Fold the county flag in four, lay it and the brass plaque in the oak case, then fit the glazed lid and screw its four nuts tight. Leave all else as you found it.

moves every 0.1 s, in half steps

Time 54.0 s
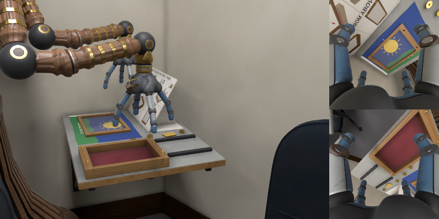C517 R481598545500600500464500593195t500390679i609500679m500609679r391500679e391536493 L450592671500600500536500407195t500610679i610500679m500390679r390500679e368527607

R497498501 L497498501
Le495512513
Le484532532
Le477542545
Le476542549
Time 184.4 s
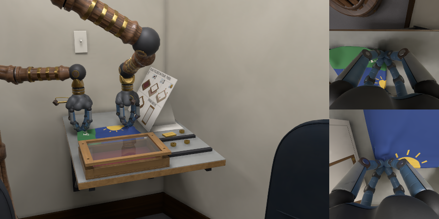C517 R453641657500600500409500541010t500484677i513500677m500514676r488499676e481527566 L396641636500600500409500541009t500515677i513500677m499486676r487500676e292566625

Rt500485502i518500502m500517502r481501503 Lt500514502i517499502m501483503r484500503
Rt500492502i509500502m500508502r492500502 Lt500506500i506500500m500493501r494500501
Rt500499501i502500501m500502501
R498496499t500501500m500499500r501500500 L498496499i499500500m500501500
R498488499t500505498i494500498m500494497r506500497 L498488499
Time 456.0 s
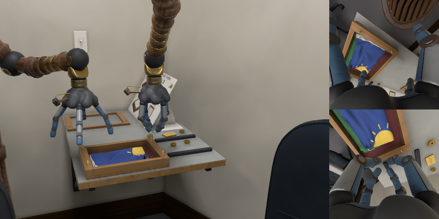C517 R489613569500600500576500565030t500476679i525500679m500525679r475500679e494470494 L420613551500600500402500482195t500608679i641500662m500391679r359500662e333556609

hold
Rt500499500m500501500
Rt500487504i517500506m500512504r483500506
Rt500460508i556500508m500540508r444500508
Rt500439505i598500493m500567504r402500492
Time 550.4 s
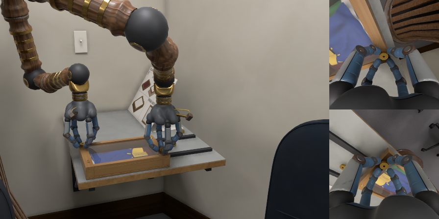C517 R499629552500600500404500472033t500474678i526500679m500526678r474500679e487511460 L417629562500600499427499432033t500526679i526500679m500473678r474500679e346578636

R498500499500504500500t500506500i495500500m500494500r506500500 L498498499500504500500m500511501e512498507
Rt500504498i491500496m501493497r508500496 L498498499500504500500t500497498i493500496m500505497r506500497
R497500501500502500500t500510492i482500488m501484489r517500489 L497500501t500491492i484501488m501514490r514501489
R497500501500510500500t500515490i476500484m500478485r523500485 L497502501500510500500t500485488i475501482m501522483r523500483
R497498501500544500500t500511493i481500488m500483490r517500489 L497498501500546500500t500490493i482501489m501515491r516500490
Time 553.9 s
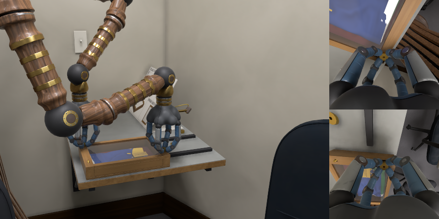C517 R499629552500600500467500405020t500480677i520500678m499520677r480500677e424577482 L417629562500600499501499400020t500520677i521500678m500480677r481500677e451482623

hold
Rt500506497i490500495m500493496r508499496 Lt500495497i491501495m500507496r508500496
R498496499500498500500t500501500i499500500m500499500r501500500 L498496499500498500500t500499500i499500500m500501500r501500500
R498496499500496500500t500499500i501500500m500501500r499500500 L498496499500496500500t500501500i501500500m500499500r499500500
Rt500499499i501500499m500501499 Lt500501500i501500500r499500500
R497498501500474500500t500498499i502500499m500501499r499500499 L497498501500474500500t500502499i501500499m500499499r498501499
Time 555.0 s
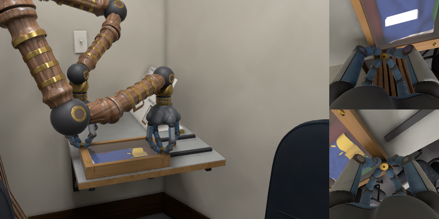C517 R499629552501600499552499415029t500475677i524500678m499524677r476500678e431573474 L417629562500600500579500439027t500524677i524501678m500477677r477500677e441500644

R498498499499388502500t500498501r498500501 L497500501500384500500m500498501r497500501
R498498499499388502500m501502501r498500501e566454456 L498500499501384498500t500502501r497500501
R497496501501388503500i501500500m500502501 L498500499501386498500t500502501i502500500m500498501r497500501
R498496499501386503500e566446461 L496500500501386498500m500498501
R500498500501386503500i501500500 L496500500501384498500m500498501
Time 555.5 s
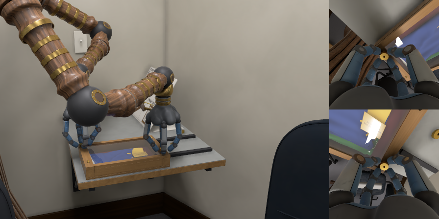C517 R499629552501600499599499517033t500474678i527500679m500527678r474500679e447561462 L417629562500600500585500553033t500526679i527501678m500474678r474500678e421525659

R500496500501388503500e568440472 L498500499501384498500t500501500e403596523
R498496499501388503500t500499500 L498500499501386498500
R498496499500390500500r499501500 L496500500501388498500
R499496502502392501500e557438490 L496500500501390498500
R499498502501392503500r499500500 L498500499501392498500
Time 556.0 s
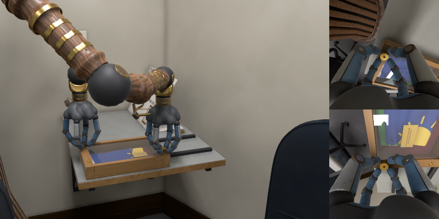C517 R499629552501600500534500594035t500473678i527500679m500527679r473500679e463545455 L417629562500600500493500600034t500527679i527501678m500473678r473500679e394549663

R500498500499392502500 L498500499503392499500
R499496502500392500500e548440503 L498500499502390501500
R497496501502394501500 L497500501500390500500
R498498499502396501500 L496500500501394498500
R497498501500396500500e540444513 L496500499503396499500e418552445
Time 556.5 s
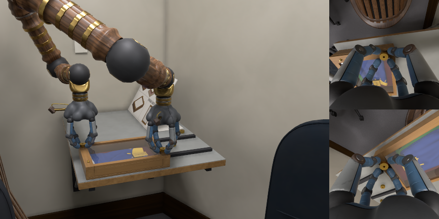C517 R499629552500600500438500578035t500473678i527500679m500527679r473500679e475529455 L417629562499600499411500545034t500527679i527501678m500473679r473500679e368567653

R500496500500396500500 L498500499503396499500
R500496500499398502500 L497500501503396499500
R498498499499398502500 L497498501503396499500
R497498501500398500500e530450522 L496498499500394500500
R498498499500398500500 L496500499500396500500
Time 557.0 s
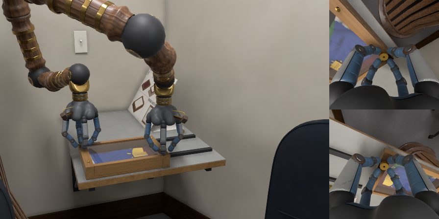C517 R499629552500600500400500492035t500473678i527500679m500527679r473500679e485514459 L417629561499600499414499448034t500527679i527501678m500473679r473500679e350577640

R497496501500400500500 L497500501502398501500e461516457
R498498499500414500500 L497498501503412499500
R498498499500452500500 L498498499501452498500
hold
L497500501500500500500
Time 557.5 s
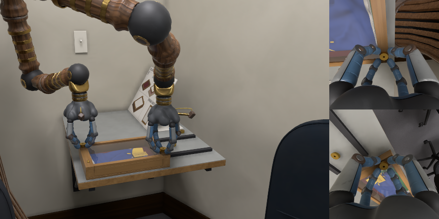C517 R499629552500600500417500445035t500473678i527500679m500527679r473500679e489507463 L417629561500600499450499413034t500527679i527501678m500473679r473500679e344579633

R499498502500500500500
hold
R497498501
Rt500503500i497500500m500497500r504500500 Lt500497500i497499500m500503500r503500500
R496498500500502500500t500508500i491500500m500491500r510500500 Lt500491500i492499500m500509500r509500500
R496496500500504500500t500511501i489500500m500489500r511500500 L499500502500502500500t500491500i491500500e509500505
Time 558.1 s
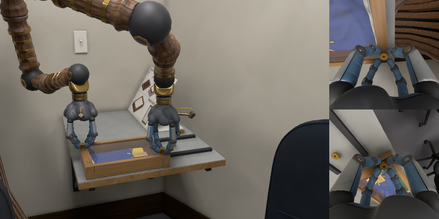C517 R499629552500600500417500445029t500476678i525500679m500524679r476500679e488507463 L417629562500600499450499413029t500524679i525500679m500476679r476500679e344579633

Rt500503499i494500498m500494498r506500497 L499500502500504500500t500494497i491500496m500509496r510500496e513498511
R498498499500504500500t500509494i485500491m500486491r515500491 L497500501500504500500t500488492i481500489m500518489r518500489e514496514
Rt500517488i474500482m500475483r526500482 Lt500481487i472500481m500528481r528500481e512494513
R497498501500510500500t500520487i471500480m500472481r529500480 L497498501500510500500t500480488i471500481m500528481r528499481e519492518
R497496501500528500500 L497496501500530500500e528488528
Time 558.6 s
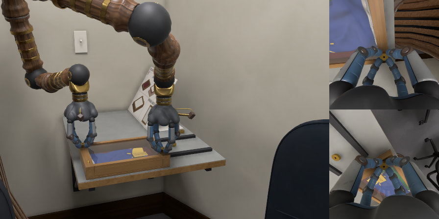C517 R499629552500600500414499449020t500480677i520500678m500519677r480500678e488508462 L417629562499600500446499416020t500520677i520500677m500481677r481500678e348577637

R497494501500544500500i473500482r528500482 L497496501500546500500m500527483
R497494501500552500500t500518489 L498496499498554499500r527500482
R497494501501562498500 L498496499498562499500
R497496501501580498500e485532490 L497496501500582500500
R498496499500594500500 L497496501500598500500
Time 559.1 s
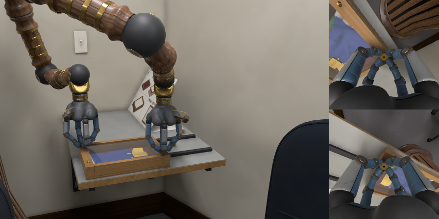C517 R499629552500600500400500503020t500480677i520500678m500519677r480500678e484515459 L417629562499600500409499460020t500520677i520500677m500480677r481500677e358573646

R497494501500600500500 L497496501500602500500
R497494501500602500500 L497496501498604499500
R497496501498602499500 L497496501497604501500
R497496501498602499500e470548495 L497496501499604502500
R497494501500596500500 L496496499500596500500
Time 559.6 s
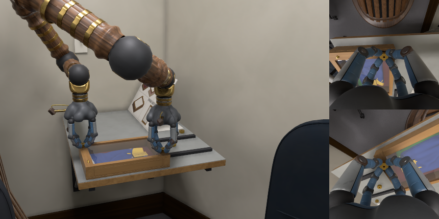C517 R499629552499600500446500584020t500480677i520500678m500519677r480500678e476529455 L417629562499600501416499554020t500520677i520499677m500480677r481500678e381559659

R498494499501586498500 L498496499498588499500
R498496499499582497500 L497496501499584502500e556454517
R497496501500590500500 L497496501499592502500i472501482m501528482
R497494501500600500500i472500482r527499483e461550507 L496496500500602500500
R497494501498606499500 L497496501500610500500e590420504
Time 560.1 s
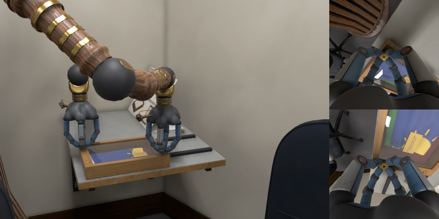C517 R499629552499600501530500596020t500480677i520500678m500519677r481500678e465542454 L417630562500600501490499599020t500520677i520500677m500480677r481500678e402543662

R497496501498610499500 L497496501499612502500
R496496500501612498500 L497496501499614502500
R496494500501612498500e447558523 L497496501500614500500
R497494501498604499500 L497496501498606499500
R497496501498594499500 L497496501499596502500
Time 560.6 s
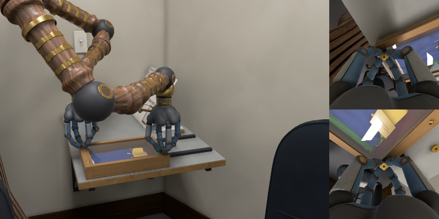C517 R499629552499600500597500523020t500480677i520500678m500519677r480500678e451558460 L417630562501600501582499558020t500520677i520500677m500481677r481500677e425521657

R497496501501584498500e457538529 L497496501499586502500
R496494500501576498500 L497496501500578500500
R495494502498568499500t500519488m499474483r527498482 L498496499500570500500
R497496503498560499500e477520528 L498496499500562500500i472503482m503527483r528498482
R497496503499556497500i472503482m497474483r527496483 L497496501500558500500
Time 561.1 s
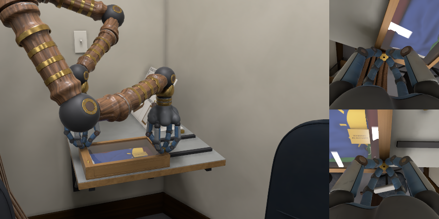C517 R499630552499600500591501459020t500480677i520498678m502519677r481501678e439567467 L417630562501600500600499495020t500520677i520498677m498480677r481502677e438505647

R497494503499556497500 L497496501500558500500i472506482m506527482r527495482
R497494503500556500500e480514525 L497496501500558500500i471509482m508527483r526493483e523462474
R497496501500556500500i472504481m495474483r526494483 L498496499499558502500i471511481r526491483e510480491
R496496500501554498500i472506482m493474483r527492483 L498496499499556502500e507484494
R495494502499552497500i473508482r527489482 L497496501500552500500i471513481m511527483r526489483e502492501
